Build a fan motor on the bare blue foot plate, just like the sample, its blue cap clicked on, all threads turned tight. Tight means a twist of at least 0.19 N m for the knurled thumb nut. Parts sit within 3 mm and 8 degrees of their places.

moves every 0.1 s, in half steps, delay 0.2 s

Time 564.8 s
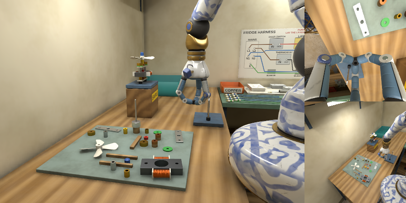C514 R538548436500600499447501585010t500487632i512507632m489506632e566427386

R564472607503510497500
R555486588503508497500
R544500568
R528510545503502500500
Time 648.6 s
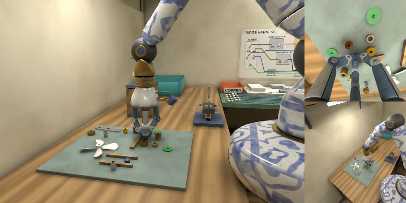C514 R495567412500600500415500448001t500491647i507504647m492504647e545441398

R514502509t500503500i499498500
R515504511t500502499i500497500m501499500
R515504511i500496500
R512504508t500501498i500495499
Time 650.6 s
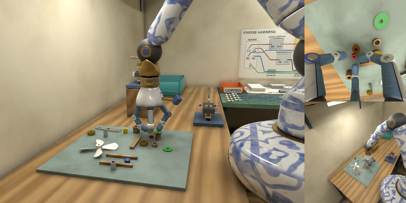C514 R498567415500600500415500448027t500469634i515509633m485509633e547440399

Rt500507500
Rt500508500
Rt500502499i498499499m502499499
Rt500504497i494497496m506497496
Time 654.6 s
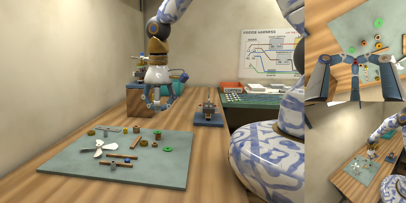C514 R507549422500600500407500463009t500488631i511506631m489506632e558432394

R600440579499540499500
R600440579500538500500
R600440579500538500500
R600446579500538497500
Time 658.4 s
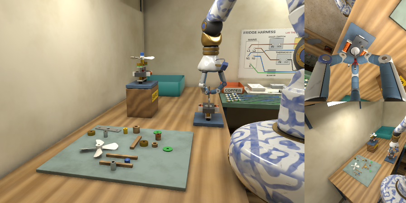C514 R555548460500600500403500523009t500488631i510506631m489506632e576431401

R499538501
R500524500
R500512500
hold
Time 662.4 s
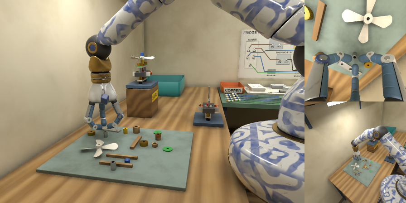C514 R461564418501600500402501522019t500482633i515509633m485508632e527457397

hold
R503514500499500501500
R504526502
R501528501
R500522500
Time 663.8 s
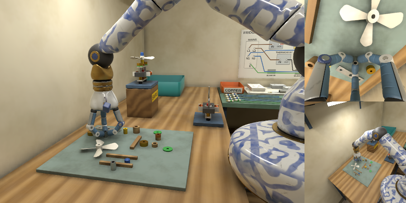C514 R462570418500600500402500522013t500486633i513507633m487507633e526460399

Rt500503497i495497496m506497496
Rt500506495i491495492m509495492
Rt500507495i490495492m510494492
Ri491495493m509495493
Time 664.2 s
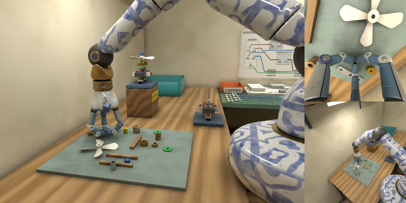C514 R462570418500600500402500522008t500488632i511506633m489506633e526460399

Rt500506496
hold
hold
R507484502
R520464506500498500500
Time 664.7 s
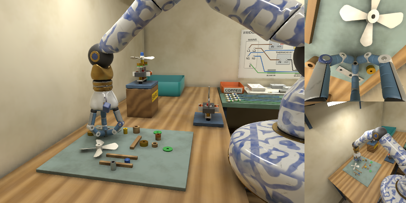C514 R462570418500600500402500522007t500488632i510506632m490506632e526460399

R550450519500494500500
R584444532500492500500
R609448541500488500500
R621458546500486497500
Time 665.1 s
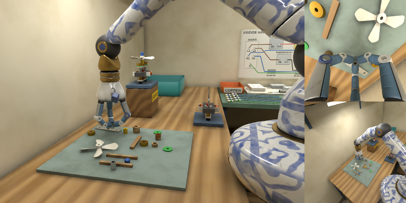C514 R470562421499600500402499519007t500488632i510506632m490506632e531454399

R628466548500486497500
R628466548499486499500
R630466546499484499500
R628466548500484497500
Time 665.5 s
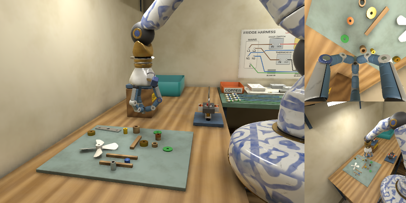C514 R496553431499600500400499509007t500488632i510506632m490506632e549439400

R630466549500486497500
R628466548500486497500
R627468546499486496500
R619472543499486496500
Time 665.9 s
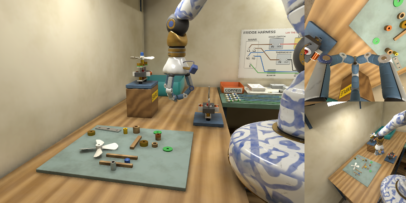C514 R524546441499600500400499498007t500488632i510506632m490506632e567431398

R598486538499490499500
R578500529499494499500m508495495
R552510520500496497500
R529514511
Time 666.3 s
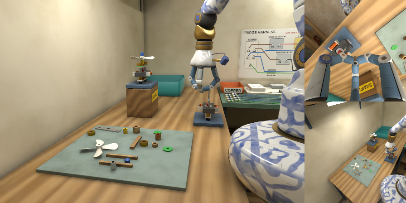C514 R547541450499600499401499489007t500488632i510506632m490506632e578427394

R513510505
hold
hold
hold
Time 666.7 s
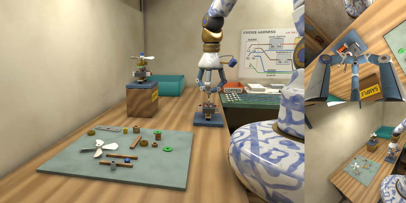C514 R553544452500600500401500488007t500488632i510506632m490506632e580428396

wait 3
R500502500
R499506499
R500510497
R500510497
R500510500
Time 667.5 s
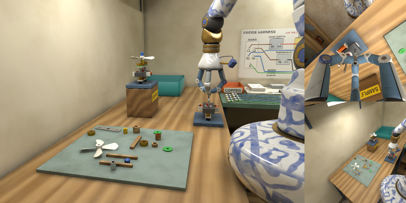C514 R553544452500600500401500488007t500488632i510506632m490506632e580428396

R500510500i492494493
R500512500
R500512500
R500510500
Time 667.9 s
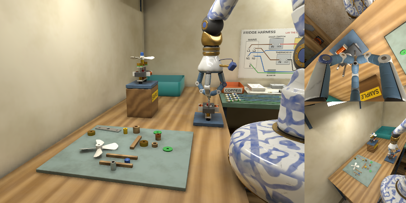C514 R553547451500600500401500488007t500488632i510506632m490506632e579428398

R500510500
R500510500
R500508500
hold
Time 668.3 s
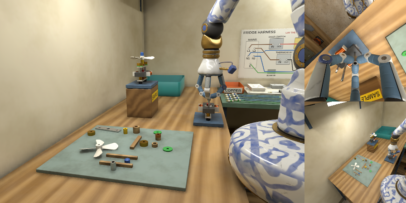C514 R553549451500600500401500488007t500488632i510506632m490506632e579429399

hold
R500512500
R501526501
R500528503
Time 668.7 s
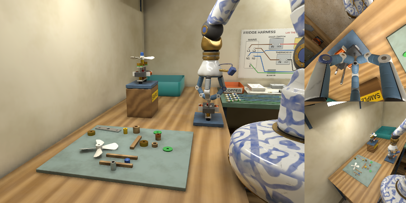C514 R553550451500600500401500488007t500488632i510506632m490506632e579430400

R500522500
R499512499
hold
R500500500
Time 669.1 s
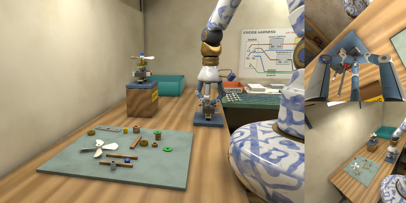C514 R553556451500600500401500488007t500488632i511505632m490506632e578431404

hold
Rt500505497i493496495m506496496
R500502500t500502499i498498499m502499499
Rt500499500i501500500m499500500
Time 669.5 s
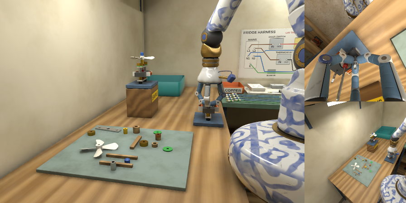C514 R553556451500600500401500488007t500488632i511505632m490506632e577432404

Rt500498500i501501500m499501500
R500498500t500498500i502501500m498501500
Rt500498500i502501500m498501500
R500494500t500497500i503502500m497502500
R500482500i502501500
R500466497i501501500
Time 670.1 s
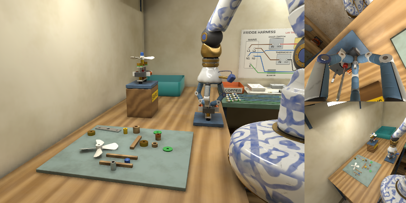C514 R553556451500600500401500488013t500486632i513507632m488507632e577432404

R499436496
R489414488
R461436457
R431472425
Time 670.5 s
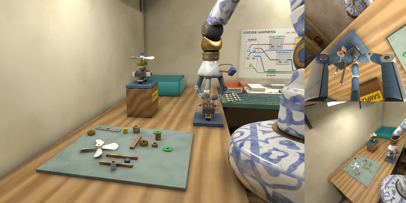C514 R553551451500600500401500488017t500483632i515508632m486508632e579429398

R414498410
R412510405i501501500
R412516405
R412516405
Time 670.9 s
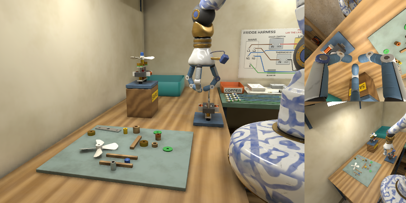C514 R540540437501600500401501488017t500483632i515508632m485508633e577425387

R412516405
R412516405
R412516405
R410514403498498504500
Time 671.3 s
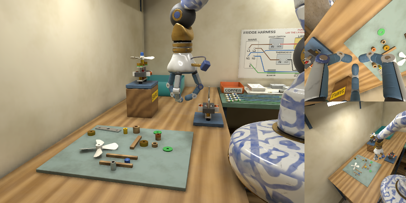C514 R521543417501600500401501488018t500483632i515509632m485508633e571425384

R410514403e447518505
R412516405
R412516405499500501500
R413518403
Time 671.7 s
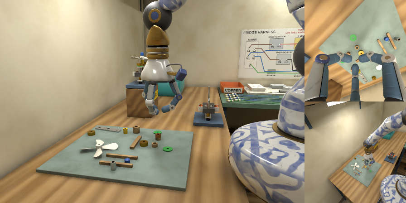C514 R502546396500600500401500487018t500483632i515509632m485508633e560428384

R420532413
R433546428
R452556451
R474558472
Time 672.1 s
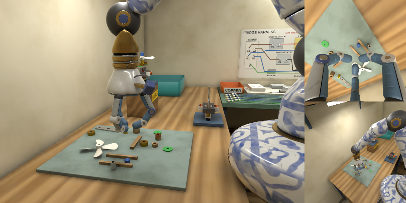C514 R483551376501600500401501487018t500483632i515509632m485508633e544435382

R489546488
R494528497
R497512500
R500504500
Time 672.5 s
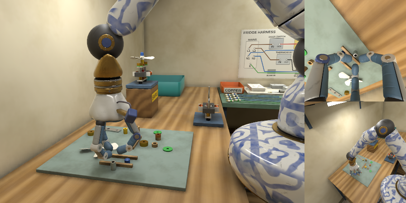C514 R477563368501600500401501487018t500483632i515509632m485508633e534443380

hold
hold
hold
R501510501
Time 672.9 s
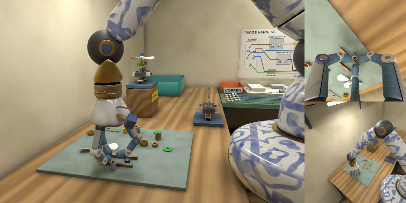C514 R476564368500600500401500487018t500483632i515509632m485508633e533444380

R503520503
R500522503
R500518500
R500510500
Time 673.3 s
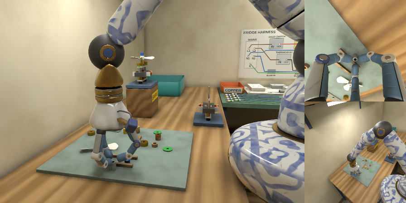C514 R477567368500600500401500487018t500483632i515509632m485508633e532445380

hold
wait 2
Rt500505500i496498500m504498500
hold
Ri496498500m504497500
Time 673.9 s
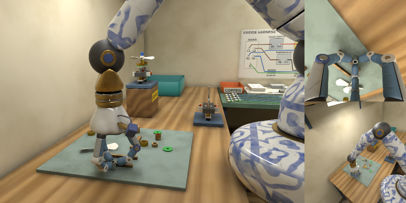C514 R476569368500600500401500487018t500483632i515509632m485508633e530446380

Rt500504500i496498500m504497500
Rt500499500i499500500m501499500
Rt500502498i496498497m504498497
Rt500505496i493496494m508496493
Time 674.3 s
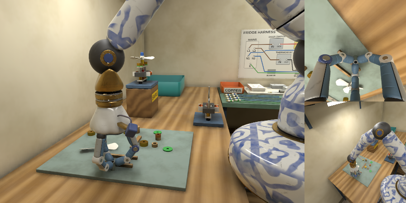C514 R476569368500600500401500487010t500487632i512507633m489506633e530446380

Rt500507495i491494493m510495492
Ri492495494
Rm508496494
hold
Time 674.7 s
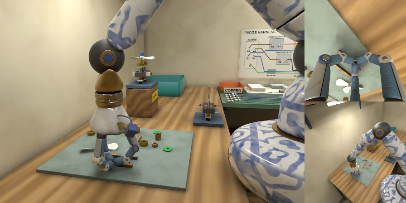C514 R476569368500600500401500487008t500489631i511506631m490505632e530446380

Rt500505497
hold
R501490501
R504474504
R518452519500502500500
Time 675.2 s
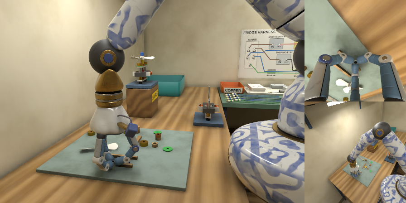C514 R476569368500600500401500487008t500489631i511506631m490505632e530446380

R535432541500508500500
R554432567500514500500
R571448589499518499500
R581462602500520497500
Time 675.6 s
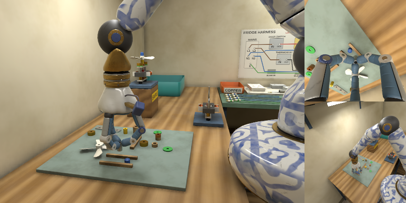C514 R482557375499600500400499491008t500489631i511506631m490505632e538439381

R585468607500522497500
R585470607500524497500
R585470607501524499500
R585470607500522500500
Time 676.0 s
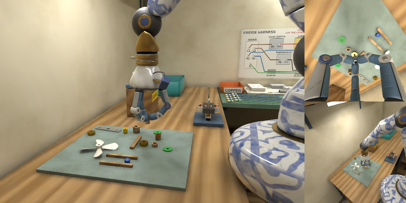C514 R499549397499600500400499507008t500489631i511506631m490505632e555430385

R585470604499522499500
R585470607500524497500
R584472605501524499500
R585472607501522499500
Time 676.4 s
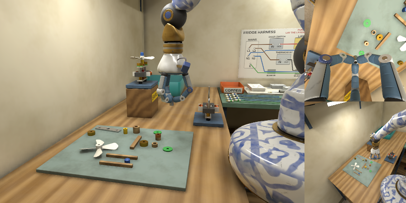C514 R518542420499600499403499524008t500489631i511506631m490505632e568426386

R585470607501522499500
R584470605500522497500
R584470605500524497500
R582478604501522499500e520512542
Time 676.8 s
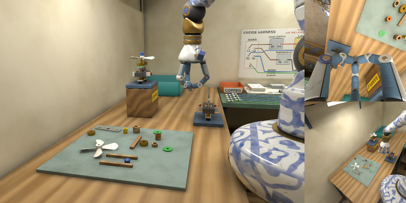C514 R536536443499600499409499540008t500489631i511506631m490505632e575425388

R580490598501518499500
R565514579501514499500
R538544550
R517552525
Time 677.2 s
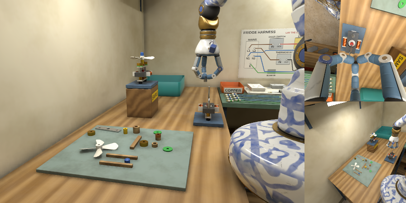C514 R553533464499600499416500554008t500489631i511506631m490505632e579428397

R507540510
R501522501
R501510499
R500502500501500499500
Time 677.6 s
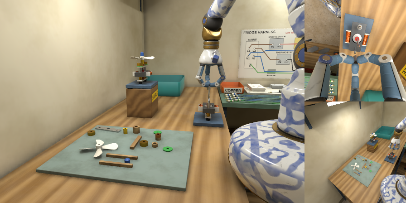C514 R557542469499600499416500555008t500489631i511506631m490505632e579432406

hold
hold
hold
hold
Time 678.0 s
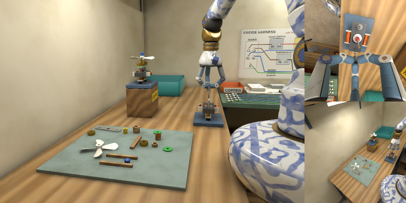C514 R557542469500600500416500555008t500489631i511506631m490505632e578433406

hold
R501502499501500501500
R503506497503500503500
R503510497503500503500
R501510499
R499510499500500503500
R500510500
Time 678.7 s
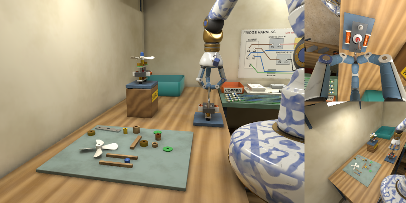C514 R558544469498600501416498555008t500489631i511506631m490505632e579432406

R500512500
R500512500
R500510500
R500510500
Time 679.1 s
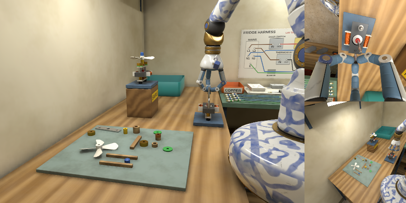C514 R557546469497600501417497555008t500489631i511506631m490505632e579433407

R500510500
R500510500
Ri492494494m508497495
hold
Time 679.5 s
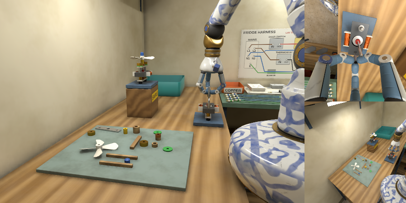C514 R557549469497600501416497555008t500489631i511506631m490505632e579434408

hold
R500514500
R500526500
R499528501
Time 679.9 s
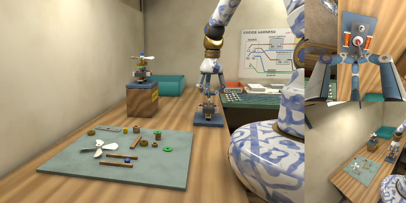C514 R557549469497600501416497555008t500489631i511506631m490506632e578434408

R500522500
R500512500
hold
hold
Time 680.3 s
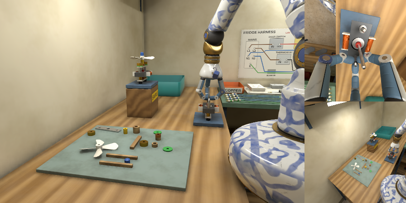C514 R557555469497600501416497555008t500489631i511506631m490506632e578436412

R500502500t500504497i494496495m506497496
Rt500501499i498499499m502499499
R500500500t500499500i501500500m499500500
R500498500t500499500i501501500m499501500
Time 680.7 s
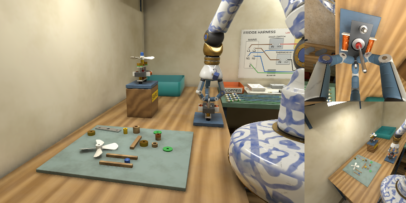C514 R557556469497600501416497555008t500489631i511506631m490506632e578436412

R500496500t500498500i502501500m498501500
R500494500t500497500i502501500m498501500
R500484500t500494500i505503500m495503500
R499466499t500489501i509506500m490506500
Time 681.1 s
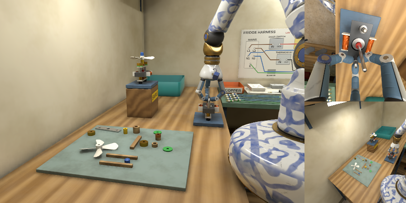C514 R557555469497600501417497555012t500486632i513507632m488507632e578436412

R496436496t500488502i509506501m489506501
R489408494t500491501
R464404482
R436420469i502501500m498501500
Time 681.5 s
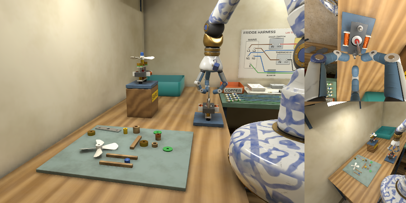C514 R557545468497600502417497555034t500475633i522512632m479512632e578433407

R410466458
R391510453
R383532453
R384534454500502500500
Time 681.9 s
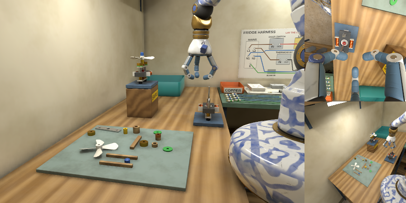C514 R541532461498600502416497555040t500472633i524514632m476514633e576429397

R386534456500514500500
R387536457499532501500
R390534460499558501500
R392532463499580501500
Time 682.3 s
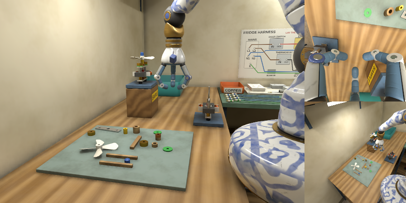C514 R519539453499600502419498559040t500472633i524514632m476514633e565432400

R391532465499588501500
R391534467500588503500
R392534469500590503500
R394534470499588501500
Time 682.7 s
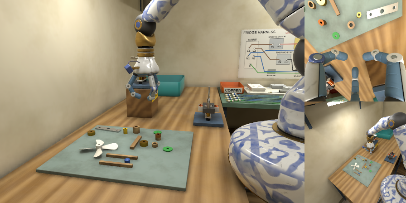C514 R492548443500600501469499595040t500472633i524514632m476514633e548440400

R399542473500576503500
R412552478500562503500
R440558488500536503500
R463558496
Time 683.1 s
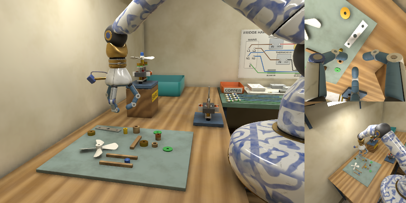C514 R472555438501600500523500597040t500472633i524514632m476514633e530453397

R483542499
R492526500
R499512501
hold
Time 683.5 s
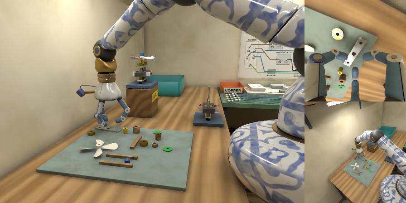C514 R462567436500600500539500592040t500472633i524514632m476514633e522464397

hold
hold
hold
R500502500
R500506500
